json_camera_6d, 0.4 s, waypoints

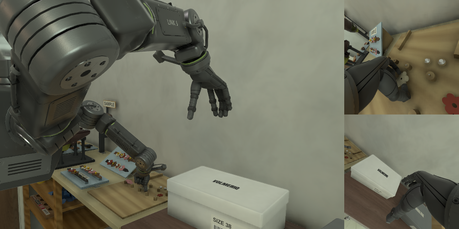R 77 -1 618, -3 99 13, 73 -7 68, 81, tips 13 -10 103, 18 89 104, 3 90 105, -11 90 102, -24 88 86. L -124 338 1173, -3 99 13, 26 13 -96, 17, tips 14 -19 90, 14 -59 91, 5 -37 56, -8 -34 51, -18 -33 46. Base. Camera 494, 2 -99 -13
{"right": {"position": [0.077, -0.001, 0.618], "rotation": [-0.683, -0.111, 0.722, 0.730, -0.069, 0.680], "gripper": 0.081, "thumb": [0.013, -0.010, 0.103], "index": [0.018, 0.089, 0.104], "middle": [0.003, 0.090, 0.105], "ring": [-0.011, 0.090, 0.102], "little": [-0.024, 0.088, 0.086]}, "left": {"position": [-0.124, 0.338, 1.173], "rotation": [0.965, -0.009, 0.261, 0.260, 0.129, -0.957], "gripper": 0.017, "thumb": [0.014, -0.019, 0.090], "index": [0.014, -0.059, 0.091], "middle": [0.005, -0.037, 0.056], "ring": [-0.008, -0.034, 0.051], "little": [-0.018, -0.033, 0.046]}, "base": [0.000, 0.000, 0.000]}

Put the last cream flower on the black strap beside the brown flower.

{"right": {"position": [0.077, -0.001, 0.618], "rotation": [-0.683, -0.109, 0.722, 0.730, -0.068, 0.680], "gripper": 0.081, "thumb": [0.013, -0.010, 0.103], "index": [0.018, 0.089, 0.104], "middle": [0.003, 0.090, 0.105], "ring": [-0.011, 0.090, 0.102], "little": [-0.024, 0.088, 0.086]}, "left": {"position": [-0.138, 0.292, 1.173], "rotation": [0.978, -0.001, 0.206, 0.205, 0.130, -0.970], "gripper": 0.013, "thumb": [0.014, -0.022, 0.090], "index": [0.014, -0.057, 0.090], "middle": [0.005, -0.037, 0.055], "ring": [-0.008, -0.034, 0.050], "little": [-0.018, -0.034, 0.045]}, "base": [0.000, 0.000, 0.000]}
